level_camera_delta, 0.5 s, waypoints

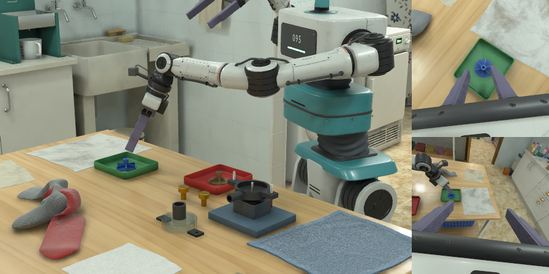R -18 274 2243, -75 54 -38, -50 -10 86, 128. L -217 587 1889, -44 90 1, 3 0 100, 51. Base. Camera 668, 0 29 96, 100 1 0

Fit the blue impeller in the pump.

R500500500500500500500 L481498508500500502499 B500500500
